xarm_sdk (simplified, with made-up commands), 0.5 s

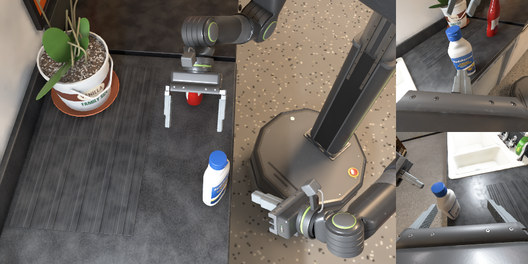R 641 -68 224, 56 56 -61, 66 -75 -8, 110. L 634 145 170, 16 -85 -50, -95 1 -31, 0. Camera 953 305 1037, -33 -37 -87, -76 65 0
right.set_servo_cartesian([641.3, -68.3, 223.5, -172.6, -51.9, 35.7])
right.set_gripper_position(850)
left.set_servo_cartesian([634.4, 145.2, 170.3, -148.2, -53.9, -117.0])
left.set_gripper_position(0)

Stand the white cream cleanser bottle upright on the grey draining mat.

right.set_servo_cartesian([623.7, -27.1, 216.3, -176.5, -64.3, 45.4])
left.set_servo_cartesian([629.9, 127.3, 186.8, -158.9, -72.0, -97.7])
left.set_gripper_position(1)
